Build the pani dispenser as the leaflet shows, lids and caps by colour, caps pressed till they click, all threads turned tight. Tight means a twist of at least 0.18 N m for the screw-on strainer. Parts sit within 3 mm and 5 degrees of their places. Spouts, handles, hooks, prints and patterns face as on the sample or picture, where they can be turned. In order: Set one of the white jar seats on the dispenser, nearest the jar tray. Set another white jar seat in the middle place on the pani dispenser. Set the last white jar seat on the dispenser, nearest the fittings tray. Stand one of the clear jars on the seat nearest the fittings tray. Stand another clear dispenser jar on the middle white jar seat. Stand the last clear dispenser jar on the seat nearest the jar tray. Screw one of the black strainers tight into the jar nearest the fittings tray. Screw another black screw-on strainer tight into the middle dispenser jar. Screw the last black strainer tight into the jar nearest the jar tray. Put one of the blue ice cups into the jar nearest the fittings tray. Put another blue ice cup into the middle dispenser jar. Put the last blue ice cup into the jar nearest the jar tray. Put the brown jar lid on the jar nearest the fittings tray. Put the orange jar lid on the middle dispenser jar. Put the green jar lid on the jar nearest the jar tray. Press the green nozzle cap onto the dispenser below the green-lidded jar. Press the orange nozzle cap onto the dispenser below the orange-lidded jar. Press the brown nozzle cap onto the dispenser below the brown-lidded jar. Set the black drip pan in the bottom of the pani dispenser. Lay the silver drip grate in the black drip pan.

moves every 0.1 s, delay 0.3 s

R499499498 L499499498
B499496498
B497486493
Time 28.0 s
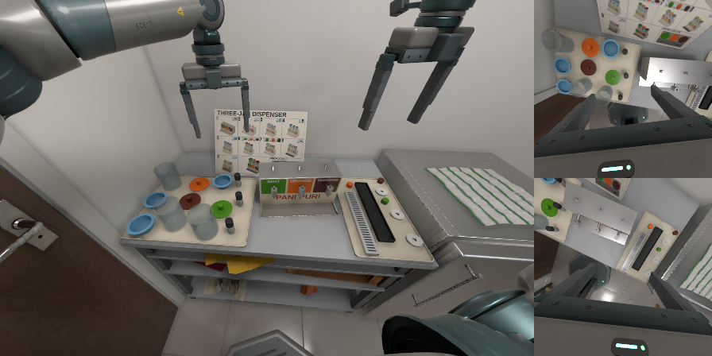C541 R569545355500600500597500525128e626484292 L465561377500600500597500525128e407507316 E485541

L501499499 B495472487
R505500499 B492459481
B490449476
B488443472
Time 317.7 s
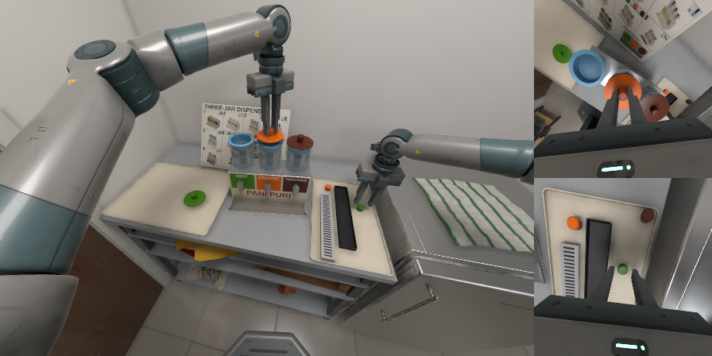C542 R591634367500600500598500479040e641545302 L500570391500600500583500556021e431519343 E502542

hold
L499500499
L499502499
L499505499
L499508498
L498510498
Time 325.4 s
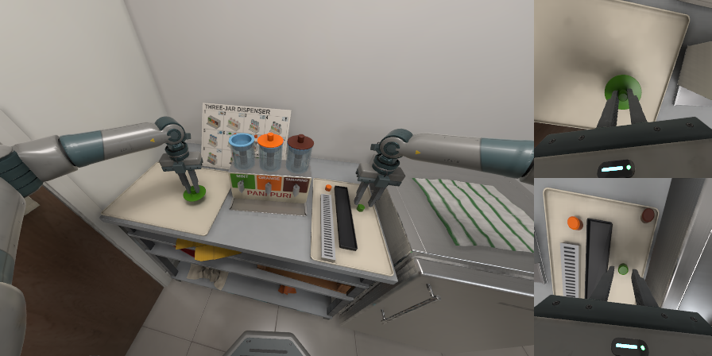C542 R591634367500600500598500479040e642545302 L424628382500600500600500510021e365553321 E502542

L530440506e527470517
L530439506e528471516
L530440506e530469515
L530439505
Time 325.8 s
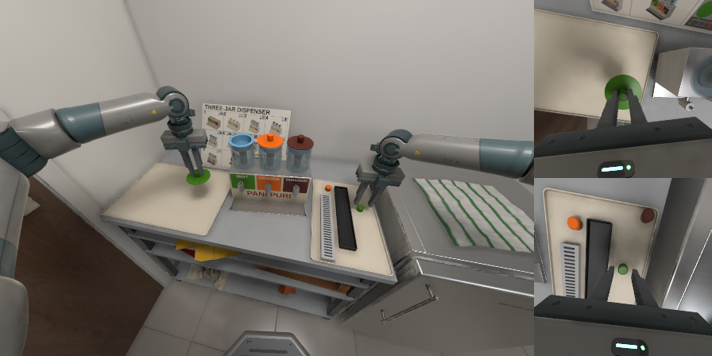C542 R591634367500600500598500479040e641545302 L433607385500600500600500509021e371544326 E502542

L530440505500501500500
L532442505
L539452507e543466513
L548464509e549465512
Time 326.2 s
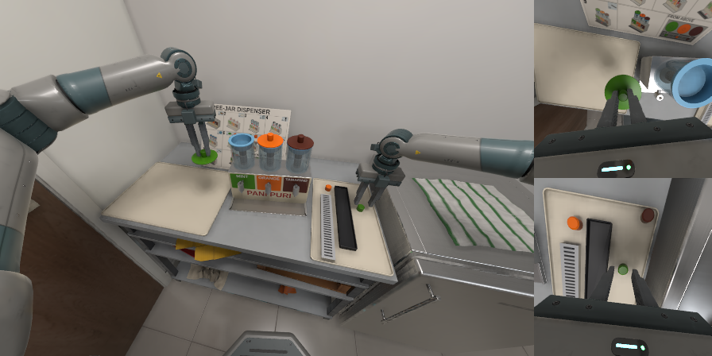C542 R591634367500600500598500479040e641545302 L444586387500600500600500508021e381532331 E502542

L555482510
L556497510501501500500
L545508508
L530511505
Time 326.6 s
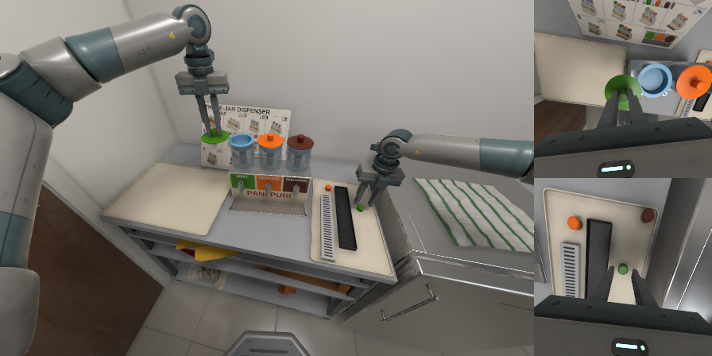C542 R591634367500600500598500479040e642545302 L457568390500600499600500508021e395520335 E502542

L514507502
hold
hold
hold
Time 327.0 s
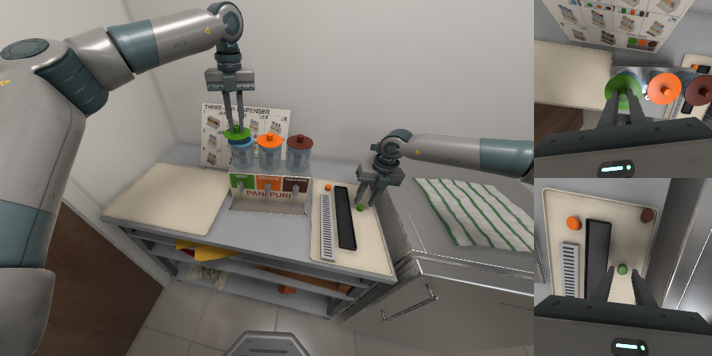C542 R591634367500600500598500479040e641545301 L474569393500600500600501507021e409518339 E502542

hold
hold
hold
L498500499
hold
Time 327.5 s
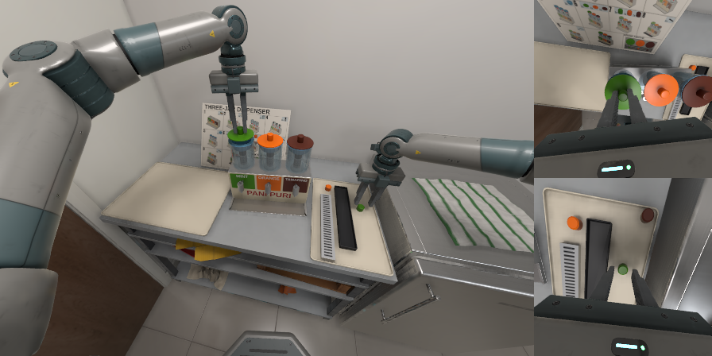C542 R591634367500600500598500479040e641545302 L475570393500600500600500507021e410519340 E502542

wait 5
L499500499
L499502499
L499505499
L499508499
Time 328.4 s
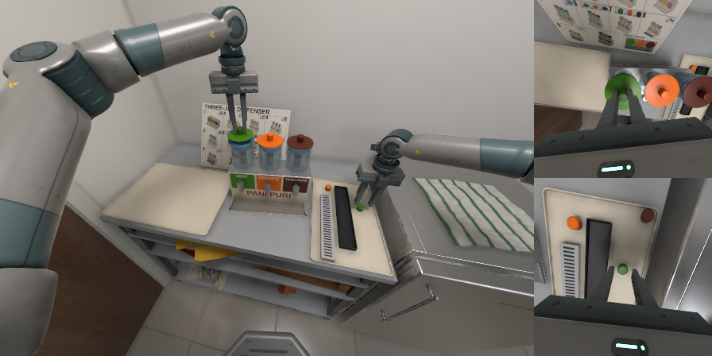C542 R591634367500600500598500479040e641545302 L475570393500600500600500507021e410519340 E502542

L499510498
L499510498
L498507498
hold
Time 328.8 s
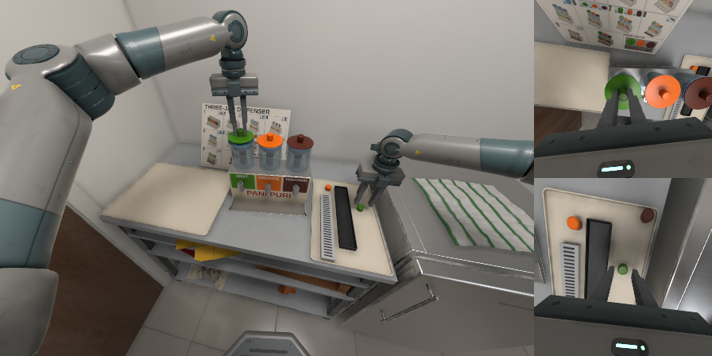C542 R591634367500600500598500479040e641545302 L475572393500600500600500507021e410520340 E502542

L499500499
hold
hold
L499500499500500500513
hold
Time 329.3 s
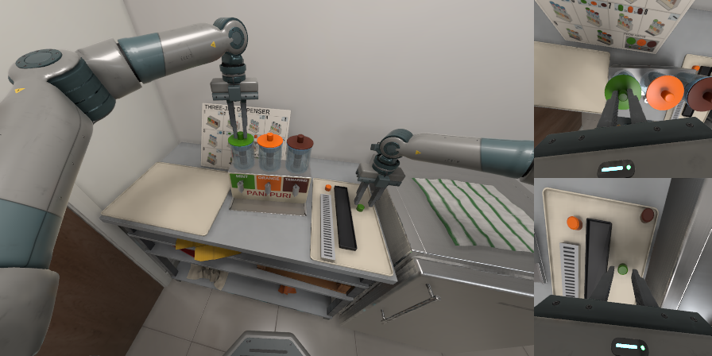C542 R591634367500600500598500479040e641545302 L475575393500600500600500507021e409521340 E502542

hold
hold
hold
hold
R500498500505500499500 L499491499
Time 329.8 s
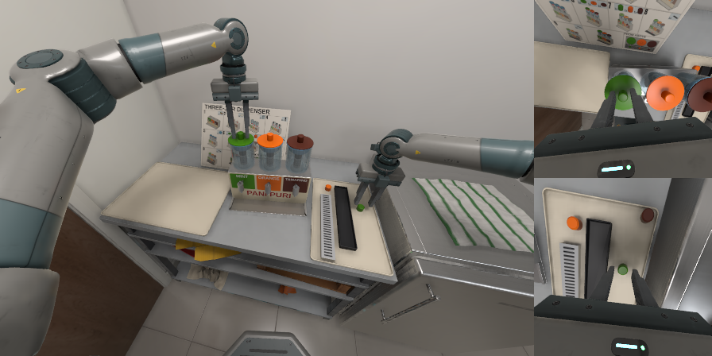C542 R591634367500600500598500479040e641545302 L475575393500600500600500507034e410521340 E502542

R500498500510500498500 L498482499
R500498499514500498500 L493466501
R499497499514500498500 L486456504
L469463512
R499498499504500499500 L453478519
L441495525
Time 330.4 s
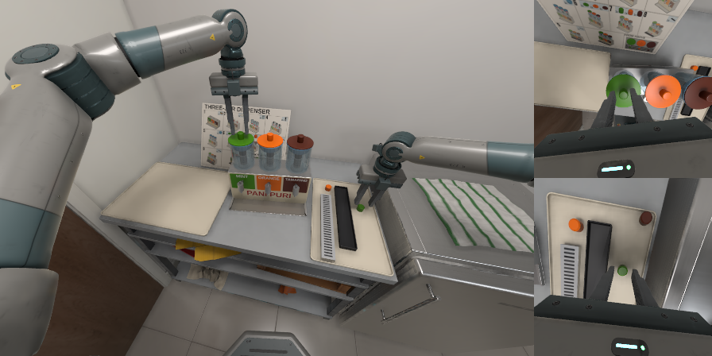C542 R591634367502600509598500479040e644545298 L475570393500600500600500507034e410519340 E502542

R498499500 L437502526
L438505525e484506497
L440506525501500500500e488505498
L442510524
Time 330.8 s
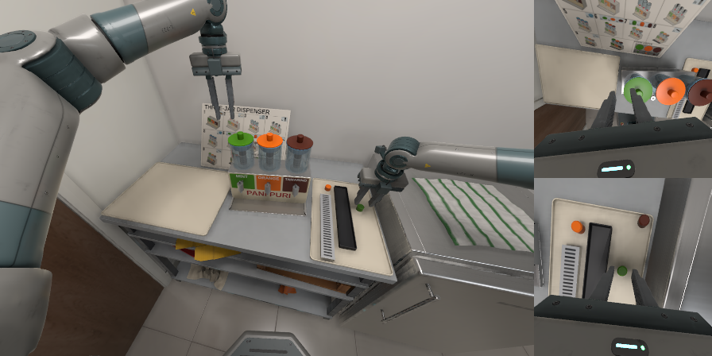C542 R591633367503599517598500479040e645545296 L461560400500600500600500507034e407516338 E502542

L447516522
L461520515
L477520508
L491513502
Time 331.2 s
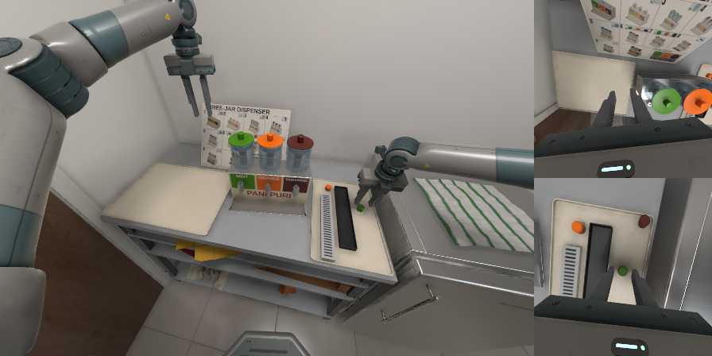C542 R591633367503599517598500479040e646545296 L440563409501600500600499507034e401518336 E502542

hold
hold
hold
hold
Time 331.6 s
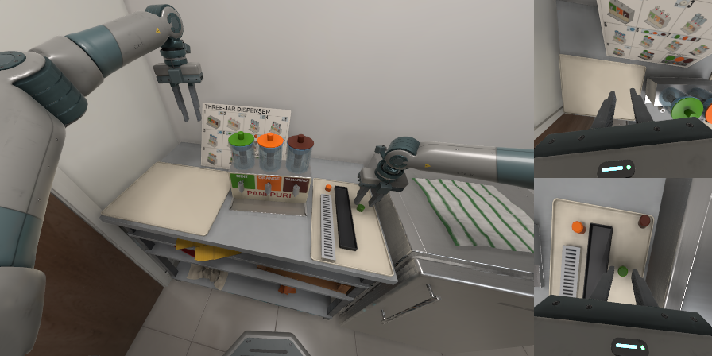C542 R591633367503599517598500479040e646545296 L430569414501600500600499506034e398522336 E502542

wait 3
R499503499
R499508499
R500514499
R500517499
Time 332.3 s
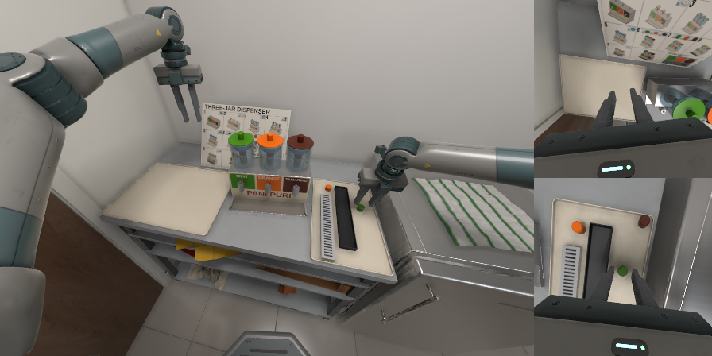C542 R591633367503599517598500479040e646545296 L430570414500600500600500507034e398522336 E502542

R500515499
R499511499
R499505499501500500500
hold
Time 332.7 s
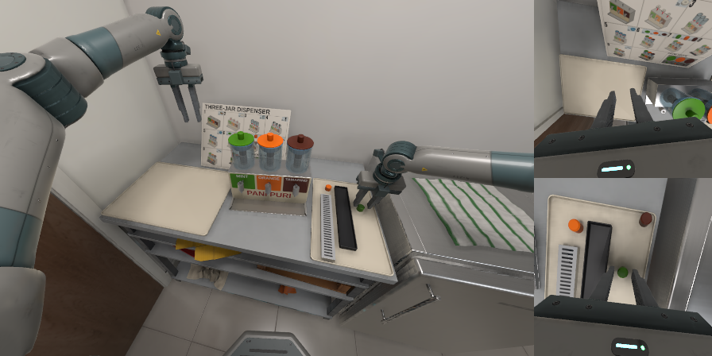C542 R591638367503599517598500479040e645547296 L430570414500600500600500507034e398522336 E502542

hold
R500499499500500500460
hold
hold
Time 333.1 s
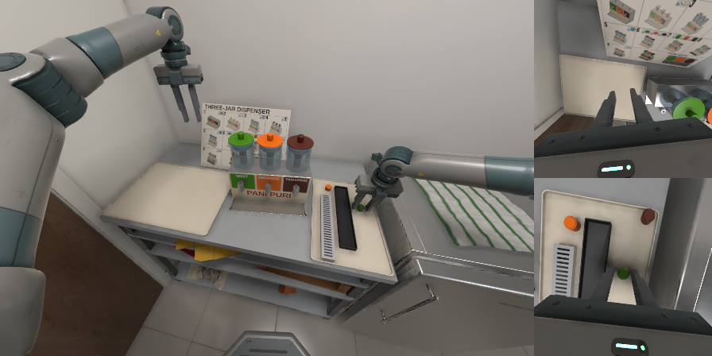C542 R591641367503598517598500479040e645549297 L430570414500600500600500507034e398522336 E502542

hold
hold
hold
R496491498
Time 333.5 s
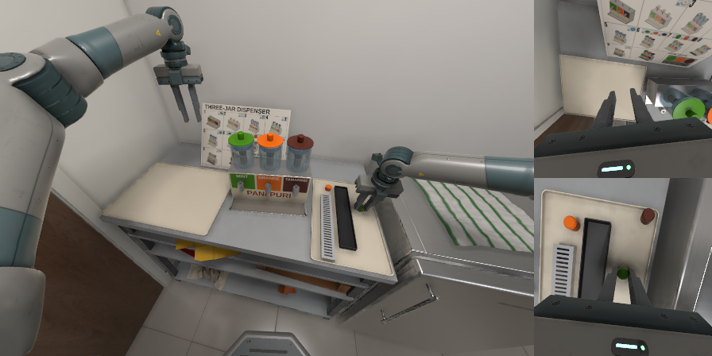C542 R591641367503598517598500479025e645549297 L430570414500600500600500507034e398522336 E502542

R491482497
R477471495500499500500e492486510
R462464493500498500500e485481518
R448462493500498499500e479480526
R441464493500498499500e472480532
R439465495500498500500e466479535
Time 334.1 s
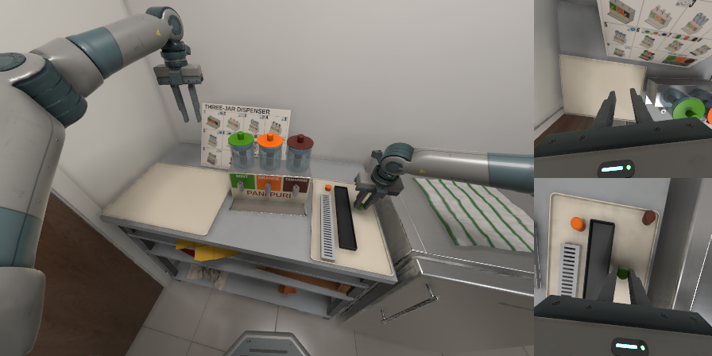C542 R588636367503598517598501479025e645547297 L430570414500600500600500507034e397522336 E502542

R438466496
R438466498500498501500
R438467498
R438466500500498500500
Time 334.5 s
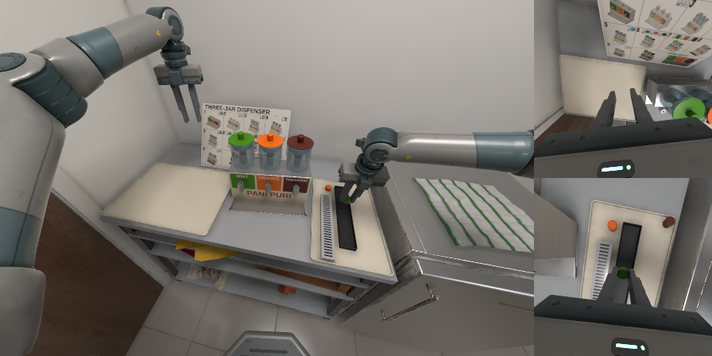C542 R569624365504598518598500482025e636539307 L430570414500600500600500507034e398522336 E502542

R438467502500498500500e451477531
R437469503500498500500
R436473503
R434481504500498500500
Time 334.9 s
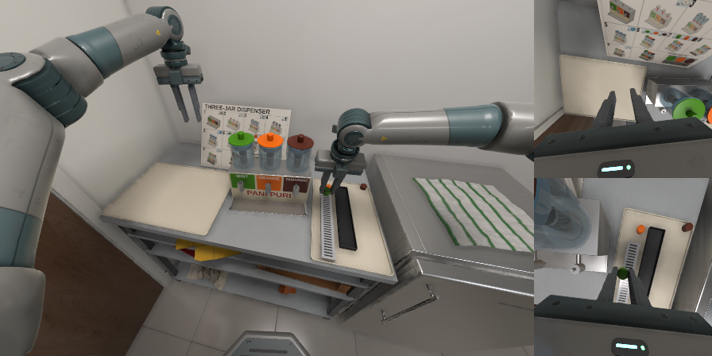C542 R548612365503598518599500484025e622531319 L430570414500600500600500507034e398522336 E502542

R433489505
R431495506500498501500e437496524
R431499506
R431500507501499501500
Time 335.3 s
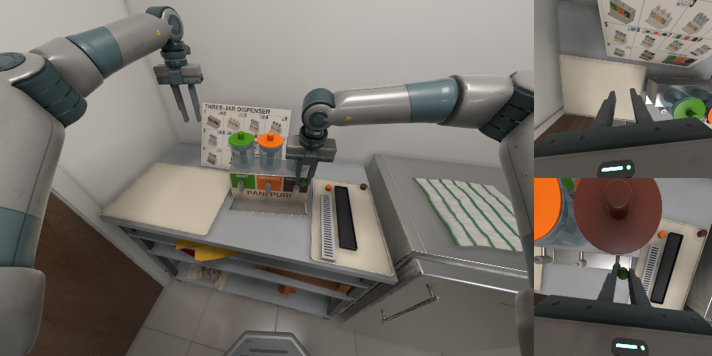C542 R525602366503598517599499486025e603524329 L430570414500600500600500507034e398522336 E502542

R431500507501498501500
R432500508
R436501508
R449501507
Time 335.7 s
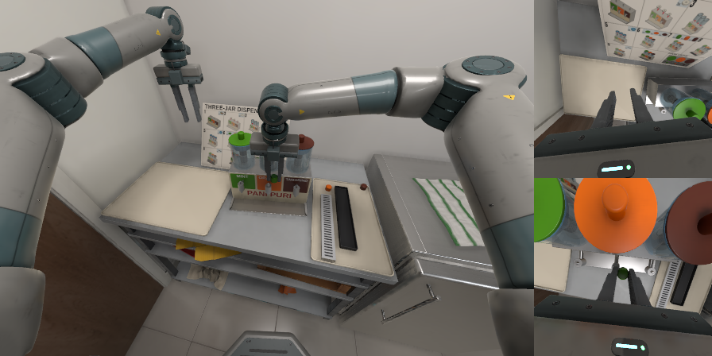C542 R501601369503599517599499487025e581523337 L430570414500600500600500507034e398522336 E502542

R465500504501499500500
R482499502
hold
hold
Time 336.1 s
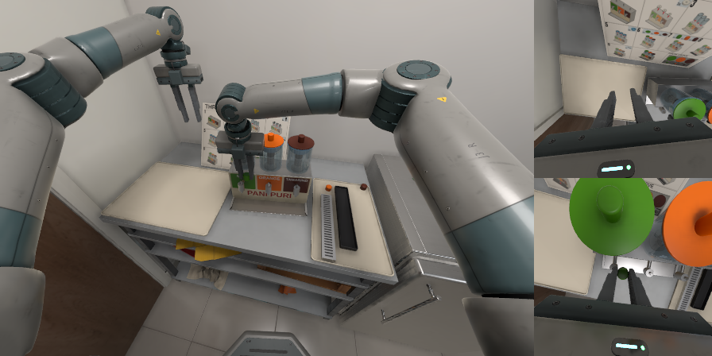C542 R478602372502599517599500489025e559525340 L430570414500600500600500507034e398522336 E502542

hold
hold
hold
hold
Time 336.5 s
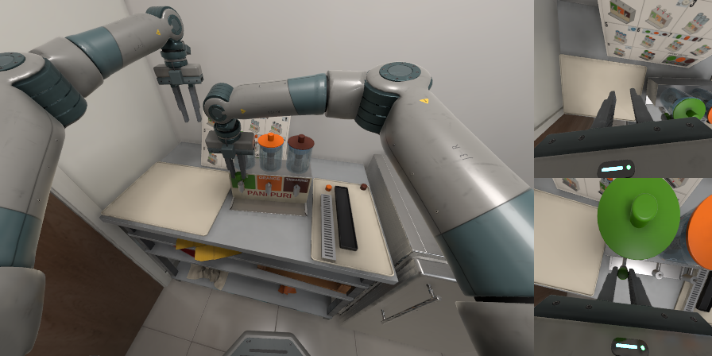C542 R473602373502598518599500490025e554526340 L430570414500600500600500507034e398522336 E502542

R502499498
hold
hold
R502499499
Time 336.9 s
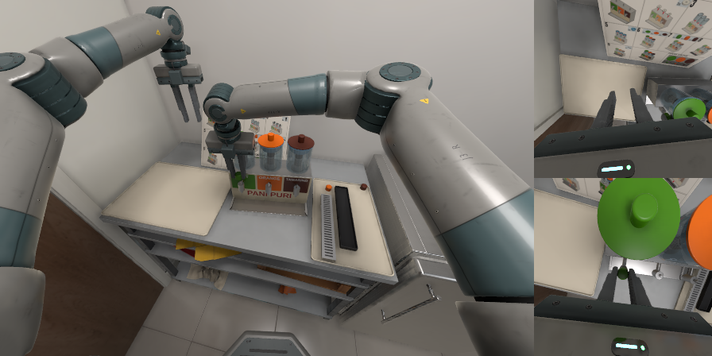C542 R473602373502598518599500490025e554526340 L430570414500600500600500507034e398522336 E502542

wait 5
R502501500
R502503500500500501500
R502507500
R502510499
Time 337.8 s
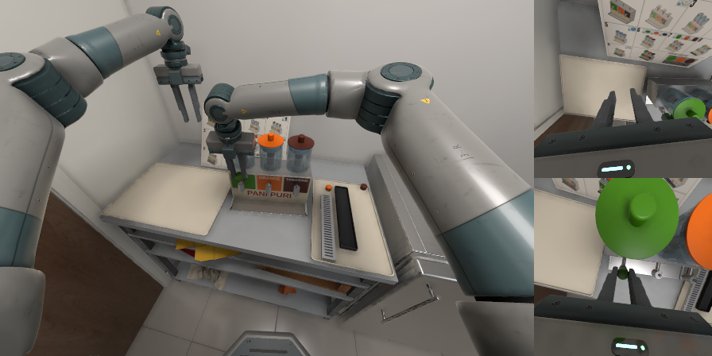C542 R474602373502598518599500490025e554526340 L430570414500600500600500507034e398522336 E502542

R501512499
R501511499
R501511499
R501511499
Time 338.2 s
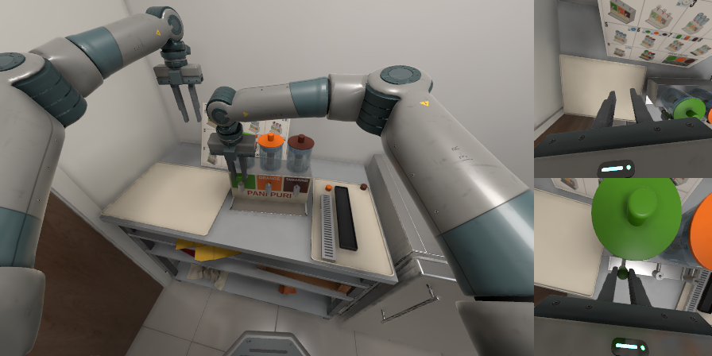C542 R474604373502598517599500490025e555527341 L430570414500600500600500507034e398522336 E502542

R501512499
R501511499e497505501
R501513499e498506501
R501516499 L501500500
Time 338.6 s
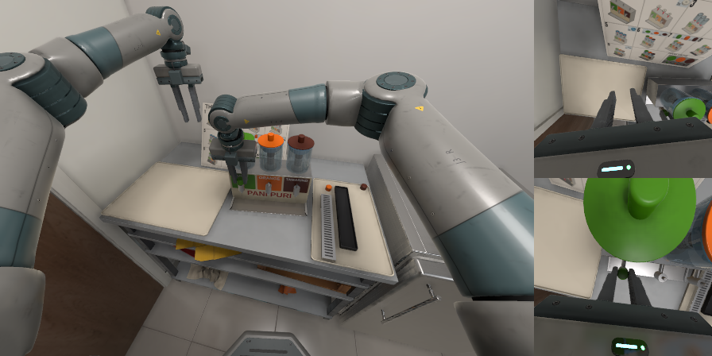C542 R474609373502598517599500489025e555530341 L430570414500600500600500507034e398522336 E502542

R501517499
hold
hold
R501512499
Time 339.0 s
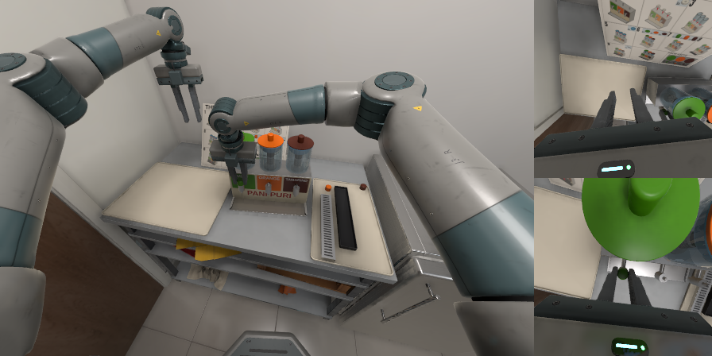C541 R474609374502598518599500489025e554530342 L430570414500600500600500507034e398522337 E502542

R501507499
R501502499
R501498499
R501497499
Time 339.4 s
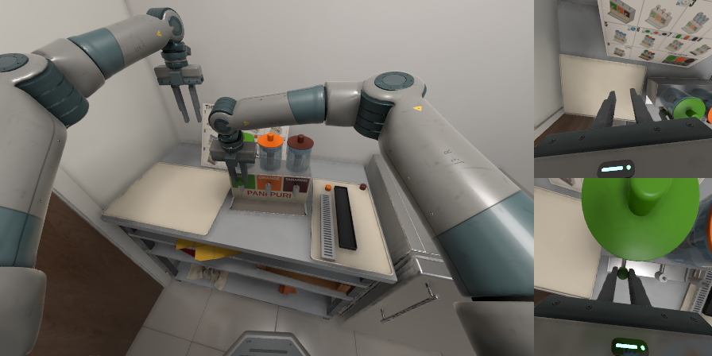C541 R474609374501598518599500489025e554530342 L430570414500600500600500507034e398522338 E502542

hold
hold
hold
hold
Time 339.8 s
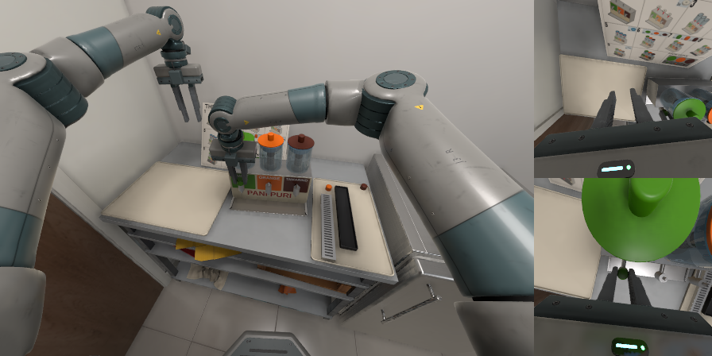C542 R474609373502598518599500489025e555529341 L430570414500600500600500507034e398522336 E502542

R501497499500500500514
hold
hold
hold
hold
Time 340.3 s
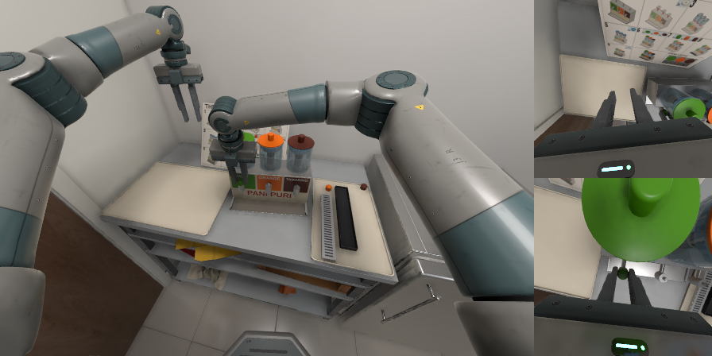C542 R474609373502598518599500489036e555529341 L430570414500600500600500507034e398522336 E502542

hold
R501491499
R501480499
R502462499
R506451497500502500500
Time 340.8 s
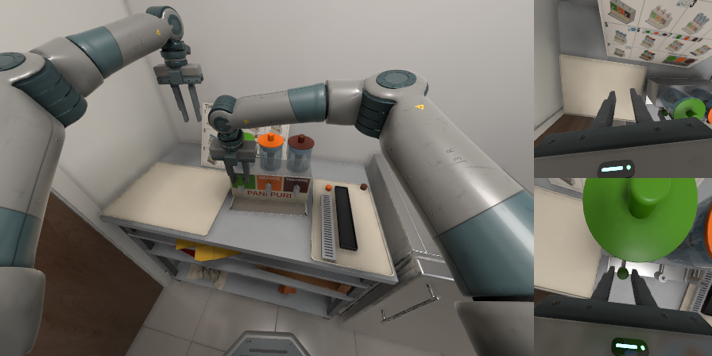C542 R474609373502598517599500489039e555529341 L430570414500600500600500507034e398522336 E502542

R521453491500506500500
R539464483500512500500
R555481478500517500500
R563493477500520500500
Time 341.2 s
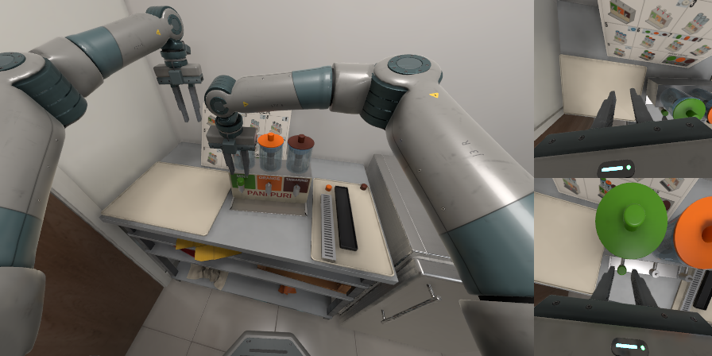C542 R475596373502598518599500488039e556523339 L430570414500600500600500507034e398522336 E502542

R565501478499522500500e553492490
R565503479499523500500
R563503481499524500500
R561503484499524500500
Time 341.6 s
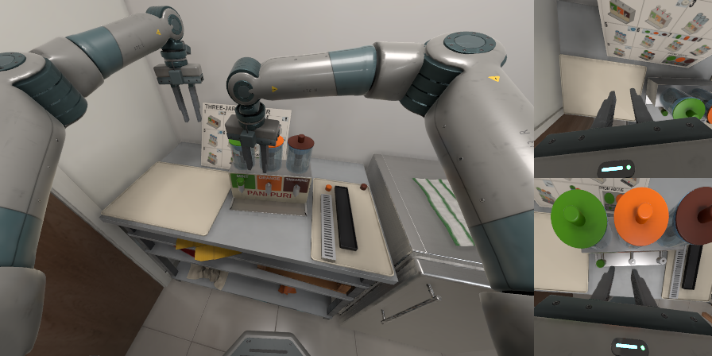C542 R493589366505598518595501469039e570516336 L430570414500600500600500507034e398522336 E502542

R558503488499524499500
R555503492499523499500e539500485
R552503495500523499500
R549504498500523500500
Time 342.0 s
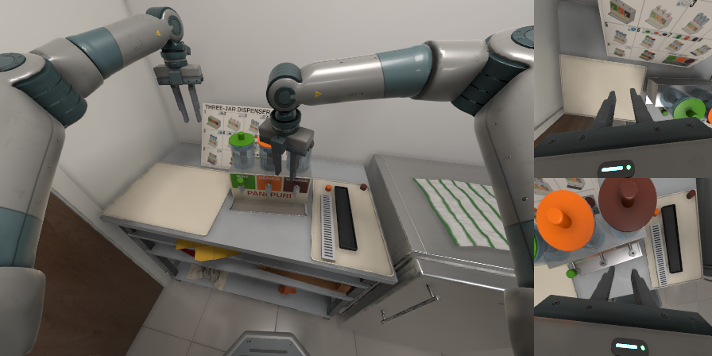C542 R515591360509598515582501443039e589514331 L430570414500600500600500507034e398522336 E502542

R546504501500523500500
R544505504499523500500
R541505508499523499500
R538505511500523499500e517505491
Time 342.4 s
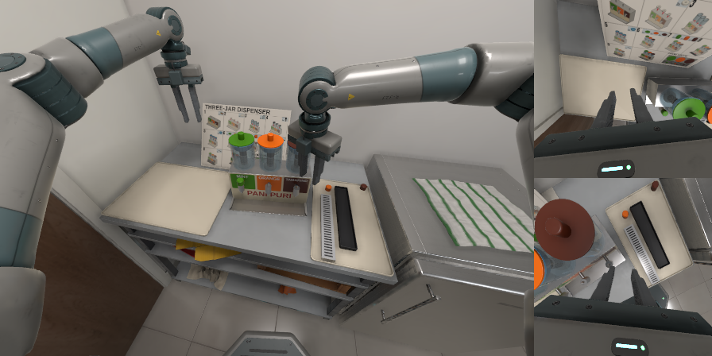C542 R533592359513598512563501422039e603514325 L430570414500600500600500507034e398522336 E502542

R535505514500523499500e513504493
R532504517500523500500
R530504521500524500500
R527505524501523500500
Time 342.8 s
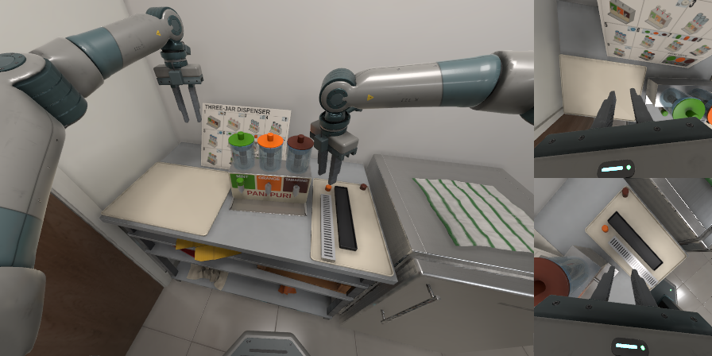C542 R547594362516599507539500408039e612516321 L430570414500600500600500507034e398522336 E502542

R524506527501523499500
R522506530501523499500
R519508533500523500500
R516513536500523500500
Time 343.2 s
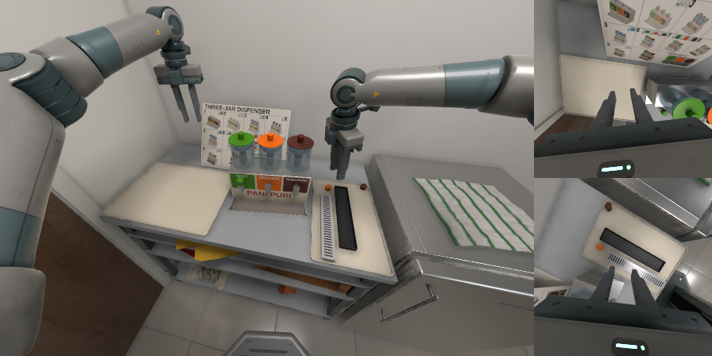C542 R557596369517599502511500401039e615518320 L430570414500600500600500507034e398522336 E502542

R513522539501522500500
R510531540501521499500
R507544534501518499500e476528521
R504555526501513500500e480534519
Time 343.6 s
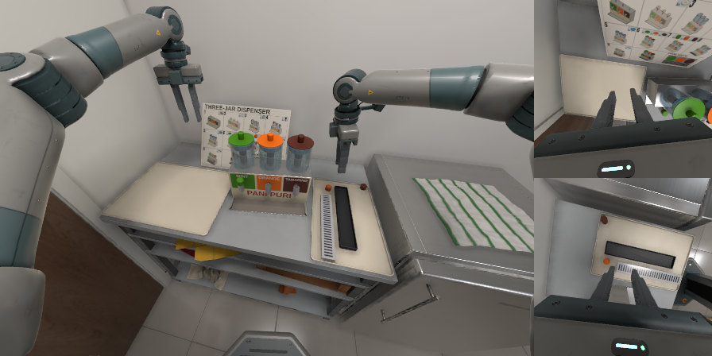C542 R564600382517599496482499402039e613522323 L430570414500600500600500507034e398522336 E502542

R502561517501508500500e485537515
R501561509501504500500e488535512
R500550504501502500500e491531509
R500535501e494523506
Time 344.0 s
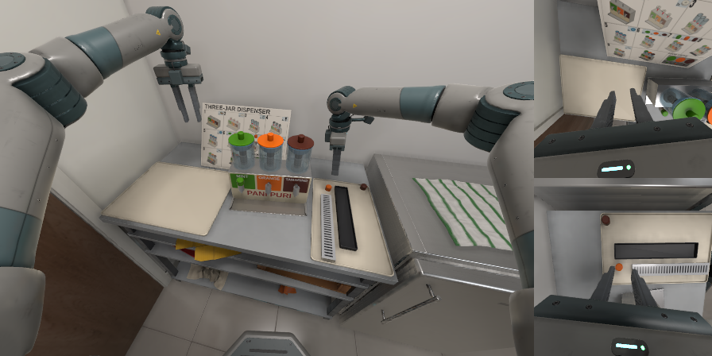C542 R567616393516598492462499408039e606530329 L430570414500600500600500507034e398522336 E502542

R499518500e496513503
R499507499
hold
hold
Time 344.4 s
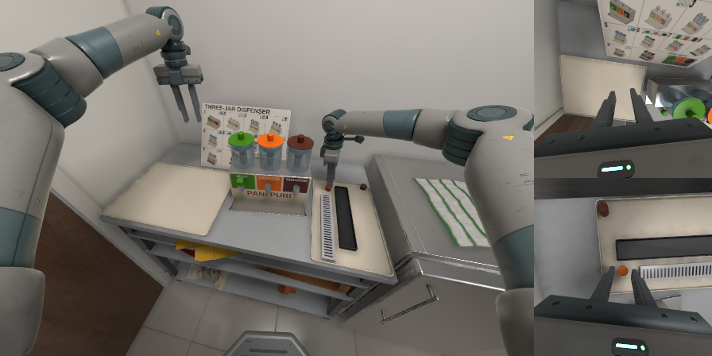C542 R567633395516598492459499409039e603541332 L430570414500600500600500507034e398522336 E502542

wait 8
R500502498
R500507497
R500513497
R500517498
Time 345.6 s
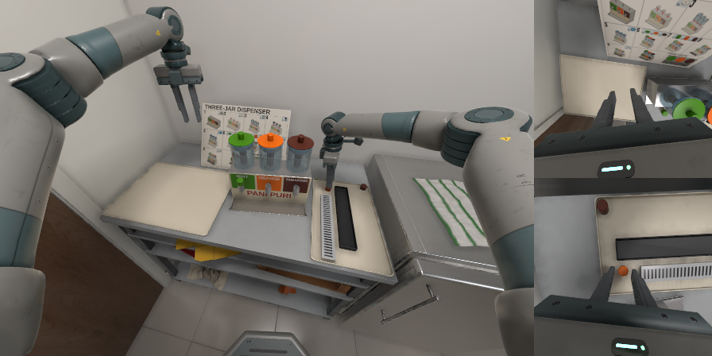C542 R567634395516599493459500409039e603542332 L430570414500600500600500507034e398522336 E502542

R500515499
R500511500
hold
R500502499
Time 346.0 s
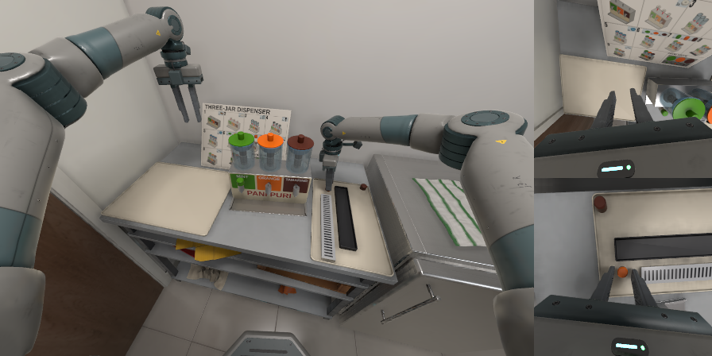C542 R567638395516598493459500409039e603544333 L430570414500600500600500507034e398522336 E502542

hold
R500499498500500500461
hold
hold
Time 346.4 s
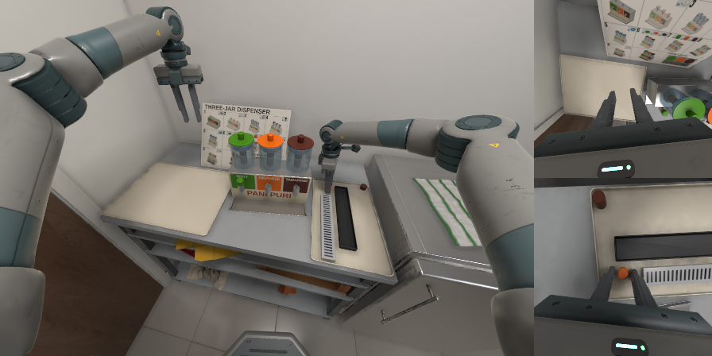C542 R567641395516598493459500409039e602546333 L430570414500600500600500507034e398522336 E502542

hold
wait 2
R500491499
R500480499
R499462499
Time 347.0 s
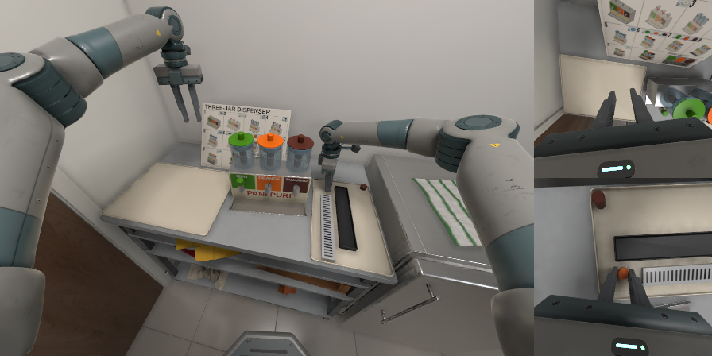C542 R567641395516598493459500409025e602546333 L430570414500600500600500507034e398522336 E502542

R499448498
R497437495500498500500
R495434491500497500500
R491434486500495500500e501463492
